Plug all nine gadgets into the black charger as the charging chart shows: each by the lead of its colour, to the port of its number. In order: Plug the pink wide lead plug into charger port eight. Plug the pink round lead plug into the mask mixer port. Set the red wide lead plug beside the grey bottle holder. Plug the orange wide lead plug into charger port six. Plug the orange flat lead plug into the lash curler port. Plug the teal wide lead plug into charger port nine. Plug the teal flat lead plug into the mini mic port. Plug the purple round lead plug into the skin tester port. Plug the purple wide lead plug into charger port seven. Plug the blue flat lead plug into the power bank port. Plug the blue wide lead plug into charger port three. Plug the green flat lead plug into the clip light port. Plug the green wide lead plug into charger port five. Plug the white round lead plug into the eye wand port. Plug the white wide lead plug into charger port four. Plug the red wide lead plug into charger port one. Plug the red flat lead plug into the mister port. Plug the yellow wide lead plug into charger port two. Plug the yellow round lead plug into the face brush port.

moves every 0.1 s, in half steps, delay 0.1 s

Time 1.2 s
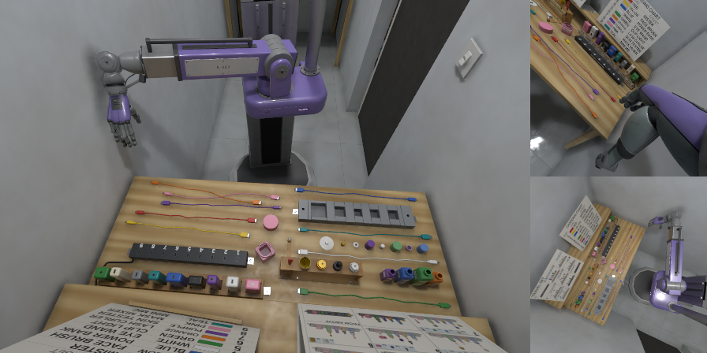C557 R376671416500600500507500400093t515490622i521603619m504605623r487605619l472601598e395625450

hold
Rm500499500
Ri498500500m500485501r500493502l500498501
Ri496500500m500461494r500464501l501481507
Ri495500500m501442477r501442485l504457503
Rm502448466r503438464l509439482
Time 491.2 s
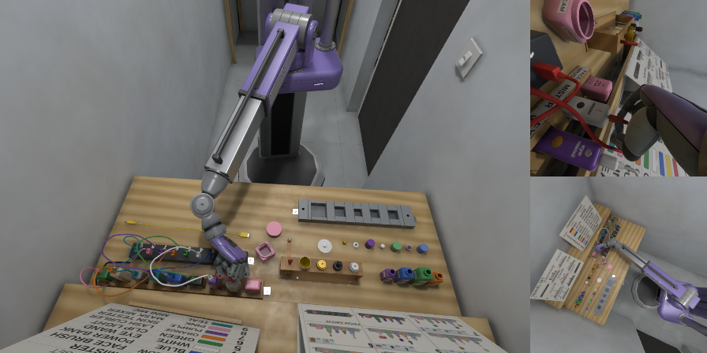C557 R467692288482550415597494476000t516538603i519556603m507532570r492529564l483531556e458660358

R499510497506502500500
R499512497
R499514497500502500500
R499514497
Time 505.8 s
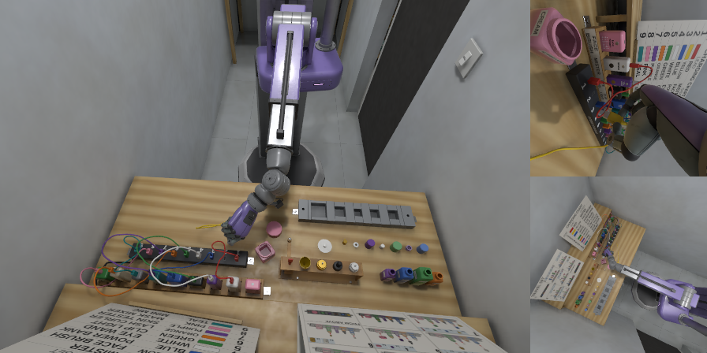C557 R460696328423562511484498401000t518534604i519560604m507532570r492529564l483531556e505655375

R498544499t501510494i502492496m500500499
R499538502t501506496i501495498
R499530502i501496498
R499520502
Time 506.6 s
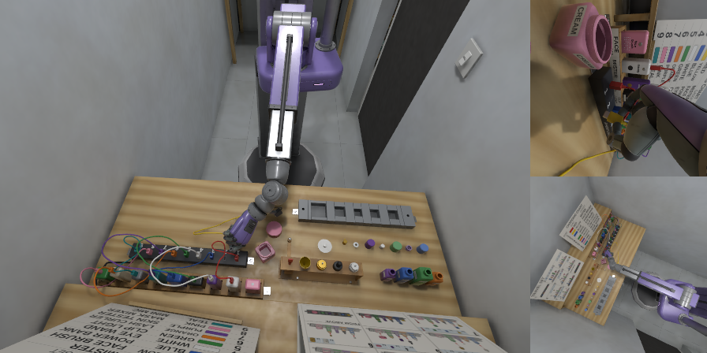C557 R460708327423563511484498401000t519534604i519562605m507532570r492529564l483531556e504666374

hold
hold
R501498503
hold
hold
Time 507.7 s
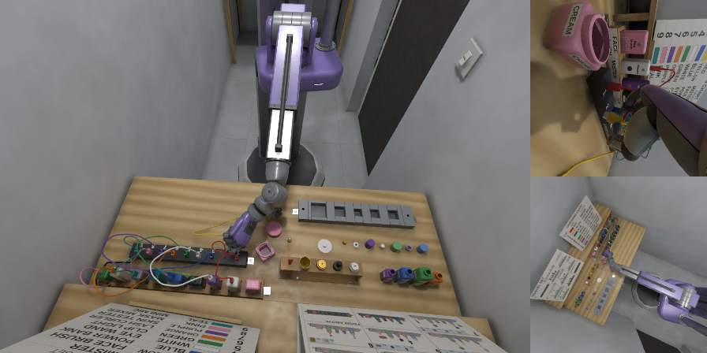C557 R460708326423563511484498401000t518534604i519561605m507532570r492529564l483531556e504666372

R481498462501502503500t500506497i501492496
R481498462501502504500t500507496i501491495
R482498465t500509496i501491495
R484498472499502502500t500508496i501492495m500500499
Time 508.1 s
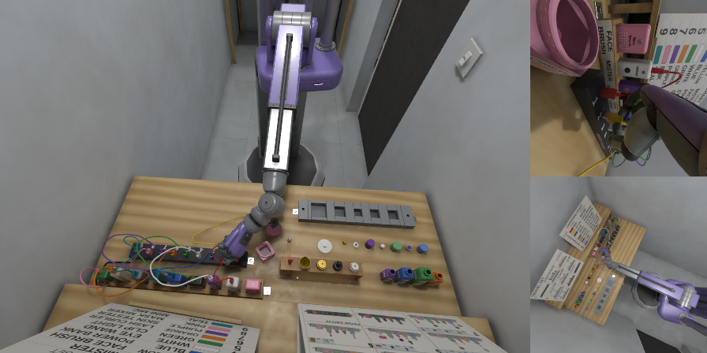C557 R456708318422561513483498401000t518534604i519561605m507532570r492529564l483531556e501667364

R490498480t500505498i501494497
R495498490t500505497
hold
Rm500500501
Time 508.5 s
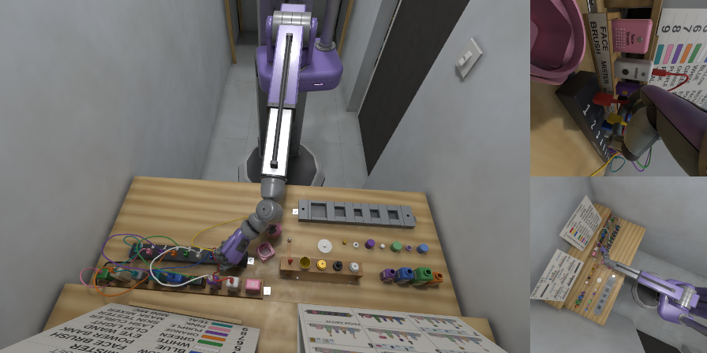C557 R454708313421560513482498402000t518534605i518561605m507532569r492529564l483531556e500668358

hold
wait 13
R499504502501498498500
R497510501501496496500
R497510501
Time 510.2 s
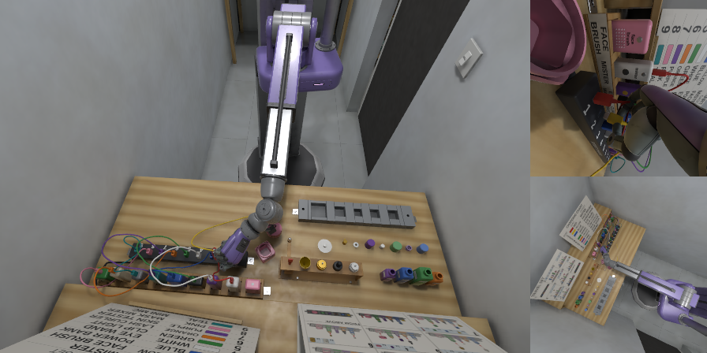C557 R454708313422561513483498402000t518534604i518561605m507532570r492529564l483531556e499668359

R500508500
R500508500
R499506502t500506497
R499504502
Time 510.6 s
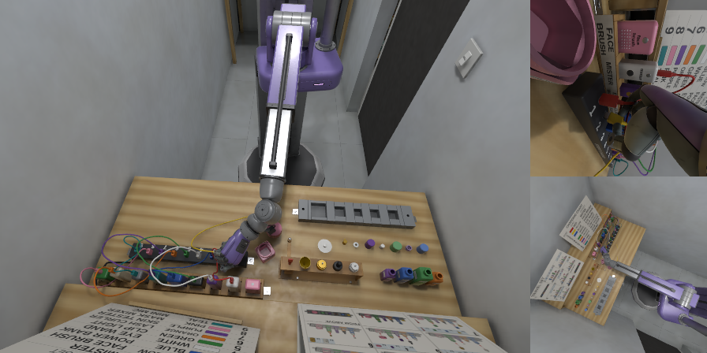C557 R454710313422562512484499401000t518534604i518561605m507532570r492529564l483531556e499669359

Rt501507497i502492496
Rt501508496i502491495
R497502501t501509495i502490494
Rt502510495i502489494
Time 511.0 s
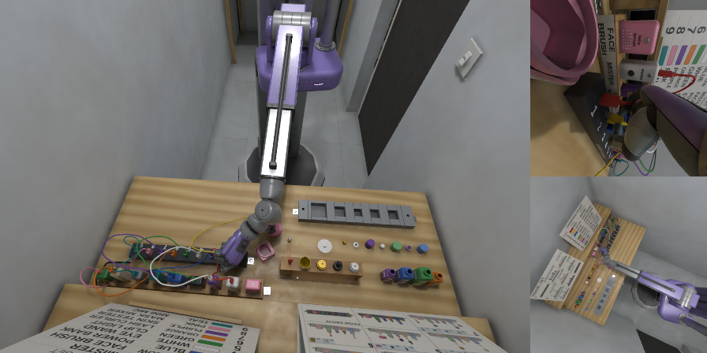C557 R454711313422562512484499401000t517534604i519561605m507532570r492529564l483531556e499670359

Rt502511494i502489493
R499502502m500500499
Rt502514492i502486491m500500501l501500501
R504502501498502499500t503521487i504480486r499500500l501500502
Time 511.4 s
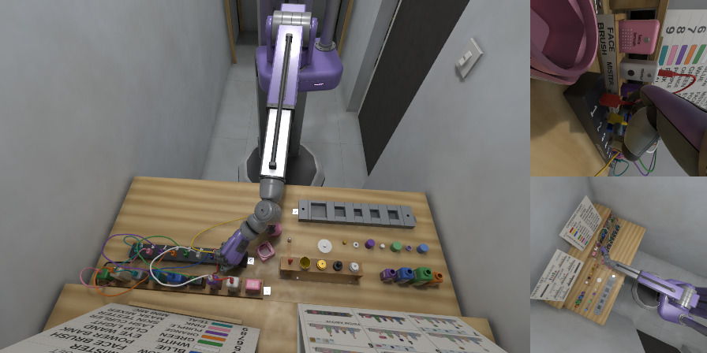C557 R454711313422562512484499401000t517534604i519560604m507532570r492529564l483531556e499670359

R508504501496502499500t504523485i505478484m500500501r499500499l501500501
R510504501496502499500
R510504501496502499500t505524484i505479484m500500499
R506504500496502499500
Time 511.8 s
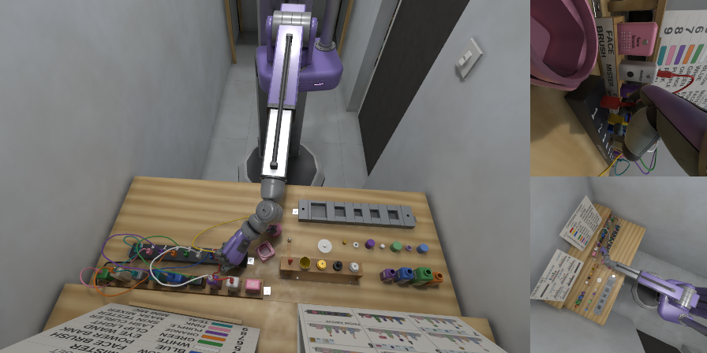C557 R455711313423562512482497402000t516534605i519560604m507532571r492529564l483531557e500670359

R502504501498502499500
hold
hold
R502506501502502501500
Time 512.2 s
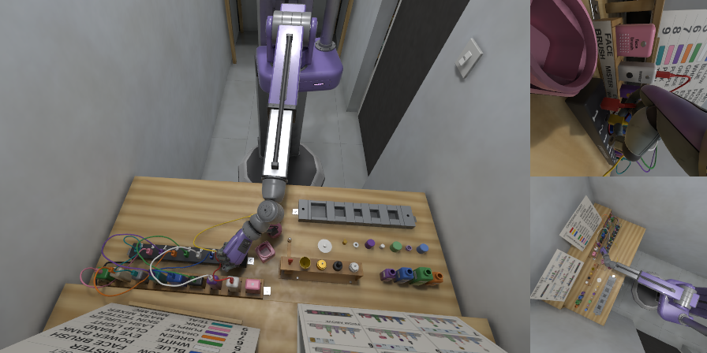C557 R456711313423563512481495402000t516534605i519560604m507532570r492529564l483531557e500670359

R503510499503504499500
R503512499503504499500
R503512499
R502510501502502501500
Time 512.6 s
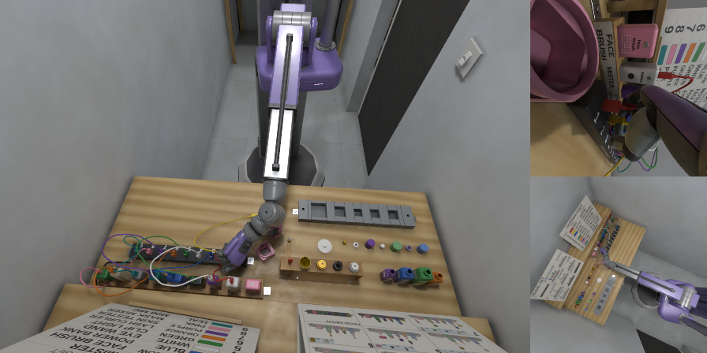C557 R456712313424563514479497402000t515534605i519560604m507532570r492529564l483531557e501670357

hold
hold
hold
hold
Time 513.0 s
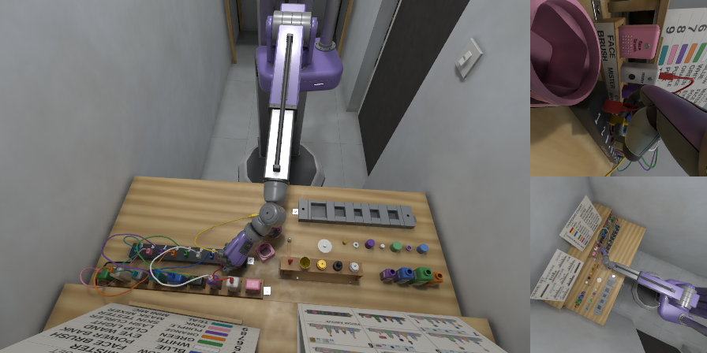C557 R456712313423563515479497402000t515534605i519560604m507532570r492529564l483531557e501671357

R497510501501502498500
R497512501
R497514501501504498500
R496516501
R496514501499504497500
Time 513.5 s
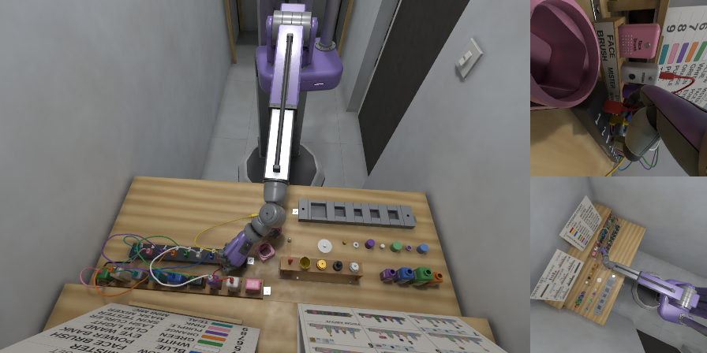C557 R456713313424563516477497403000t515534605i519560604m507532570r492529564l483531557e501671356

R497512501
R496512501501502498500
hold
hold
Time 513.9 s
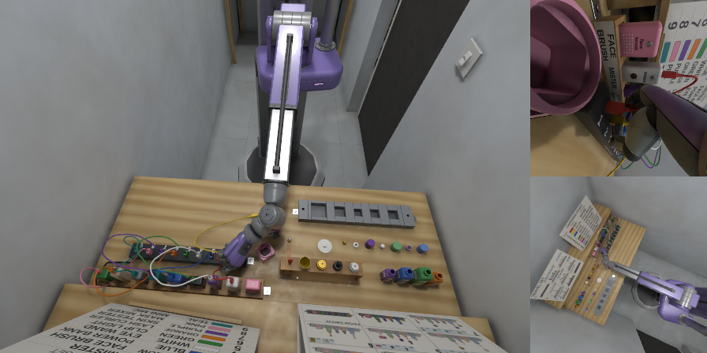C557 R456713313426565517475497403000t515534605i519560604m507532570r492529564l483531557e501671356

R497506501
R499500502
R499496502
R499494502t505523484i505479484l500500501
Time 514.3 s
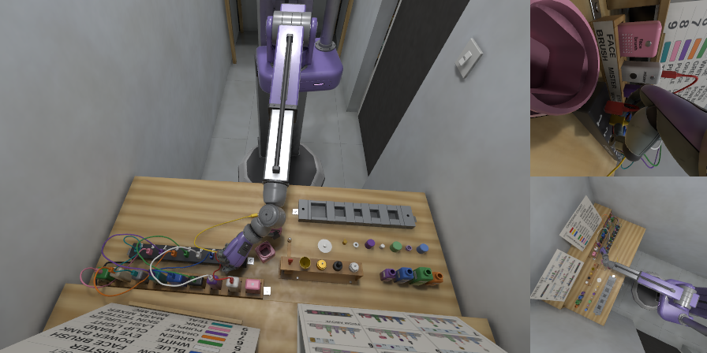C557 R456713313426565517475497403000t515534605i519560604m507532570r492529564l483531557e501671356

Rt504518489i504485490m500500503r500500502l500500502
Rt501503496i500498498m500502507r500501507l500500509
Rt501493499i499508501m499502512r500500509l500501509
Rt500491499i499510501m499503513r499502510l500501511
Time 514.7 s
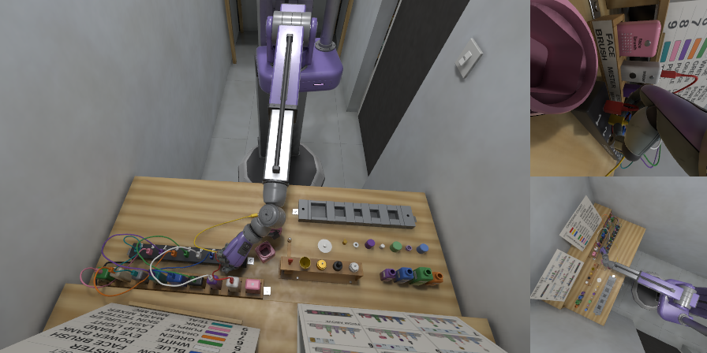C557 R456713313426565518475498403000t516534605i519560604m507533573r492529567l483531559e501670356

Rt501490500i499510501
Rt501496500i499507501r499502504
Ri499504501m500501502l500501502
R499498502t500501500l500501502
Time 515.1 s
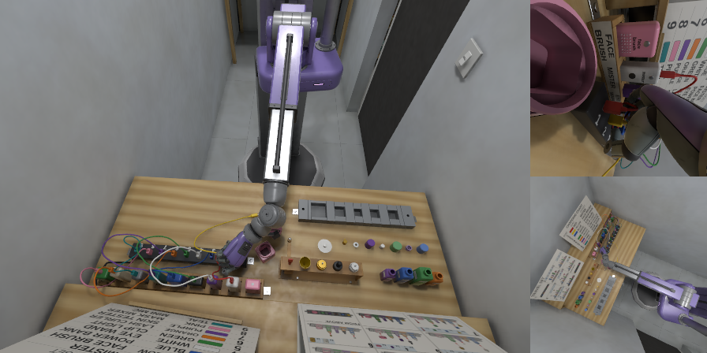C557 R456712313426565517475497403013t518525604i517571605m506535586r491531578l482532569e501670356

R504488499m500501501
R511476497
R520460496i500499500
R527452496i500497500
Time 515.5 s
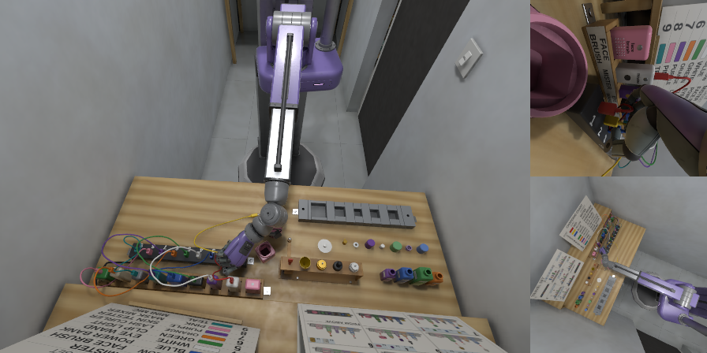C557 R458709313426565518475497403014t517525604i517573606m506536587r491532579l482532570e502668356

R518466497
hold
R499498502
hold
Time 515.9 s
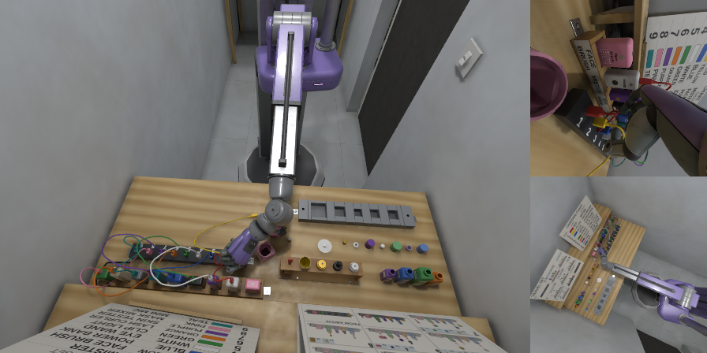C557 R461704312426565518475497403012t517525604i517570606m506536587r491532579l482532570e505662355

R503496505t500501500i500498499
R514484515499498496500i500499499
R527472532499496485500t500505498i501494497m500499499r500499498l501500499
R534472551499490466500t500501500i500499500m500500501r500500499l500500501
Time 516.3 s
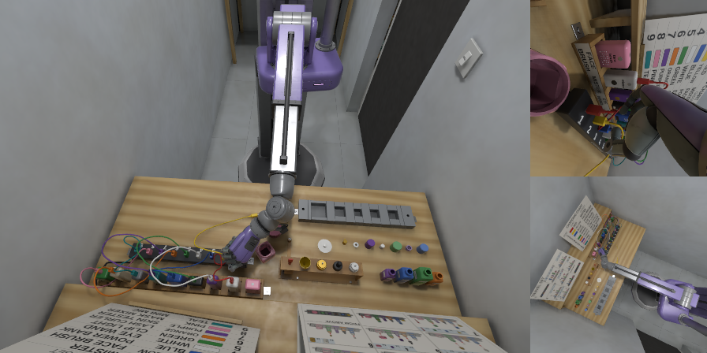C557 R462703313426566517475498403011t517526604i517569605m506536587r491532579l482532570e506661357

R532476563499486447500t500501500i500499500m500500501l500500501
R527484566497484438500t501506498i501494498m500500498r500499497l501500499
R520492559498482436500t500499500i500499500m500501500r501500500l501500501
R515500556498482436500t500501500i500498500l501500500
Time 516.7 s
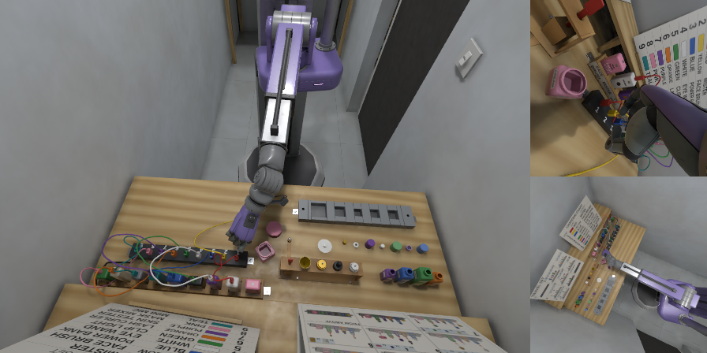C557 R470699325451586511485504401007t517529603i518566604m506536587r491532578l482532570e500648372

R511504554498484436500t500498502i500503502r500500501l500501501
R511510554499484434500i500502501m500500501
R511514554499482434500
R509522556499482434500l500500501
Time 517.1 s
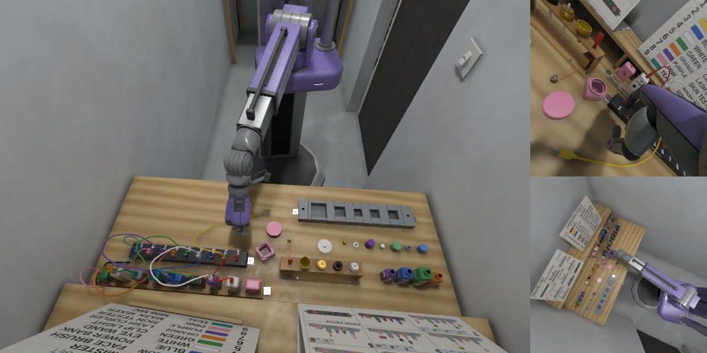C557 R475701338499600506502507400007t518529604i518566605m506537587r491531579l482532570e482644385

R508532558498484436500
R510550558496484442500
R511564556497488453500r500500499
R508562540499492472500
